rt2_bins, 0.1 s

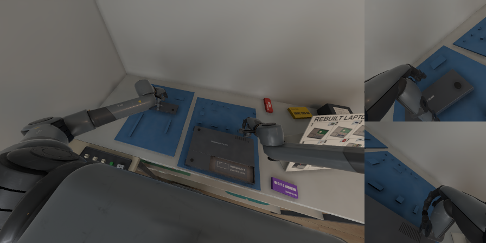R 519 -223 56, 5 1 -100, 100 -4 5, 3, tips 17 31 107, 25 57 109, 6 45 64, -13 42 57. L 592 284 61, 0 0 -100, -100 2 0, 96, tips 16 13 122, 29 -103 125, 6 -107 124, -18 -107 121. Base. Head 15 57. Camera 118 19 641, 53 15 -84, 27 -96 0

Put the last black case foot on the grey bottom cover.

0 117 120 128 127 128 143 255 128 128 128 128 128 128 128 128 128 128 128 128 128 128 128 128 128 128 0 128 128 128 128 128 128 128 128 128 128 128 128 128 128 128 128 128
